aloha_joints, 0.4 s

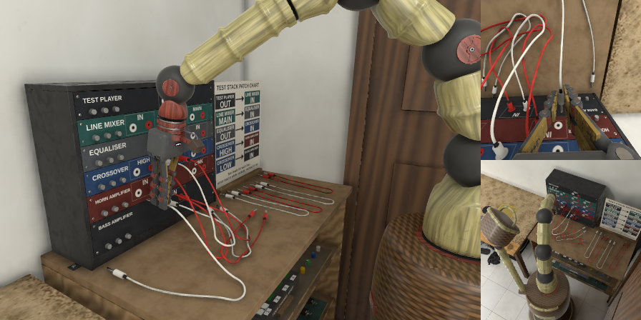R joints -4 21 24 79 -6 45 29, 718 25 157, 19 -7 -98, 35 94 1, 12. Torso joints 139. Base. Camera 397 724 461, 18 -95 -27, -98 -18 0
[-0.067, 0.364, 0.416, 1.383, -0.108, 0.791, 0.498, 0.09, 0.139, 0.000, 0.000, 0.000]

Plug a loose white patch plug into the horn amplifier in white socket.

[-0.046, 0.391, 0.397, 1.346, -0.112, 0.823, 0.476, 0.00, 0.139, 0.000, 0.000, 0.000]
